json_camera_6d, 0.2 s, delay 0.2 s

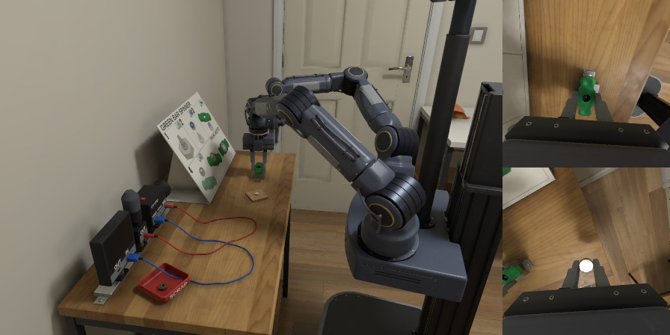R 94 -106 1522, 1 90 43, 47 -38 79, 25. L 28 -6 1369, 2 90 43, 100 2 -7, 30. Base. Camera 631, -1 -90 -43
{"right": {"position": [0.094, -0.106, 1.522], "rotation": [-0.883, -0.196, 0.427, 0.470, -0.384, 0.795], "gripper": 0.025}, "left": {"position": [0.028, -0.006, 1.369], "rotation": [0.074, -0.433, 0.898, 0.997, 0.017, -0.074], "gripper": 0.030}, "base": [0.000, 0.000, 0.000]}

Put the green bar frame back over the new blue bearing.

{"right": {"position": [0.094, -0.106, 1.522], "rotation": [-0.883, -0.197, 0.427, 0.470, -0.384, 0.795], "gripper": 0.000}, "left": {"position": [0.028, 0.001, 1.373], "rotation": [0.074, -0.433, 0.898, 0.997, 0.018, -0.073], "gripper": 0.000}, "base": [0.000, 0.000, 0.000]}
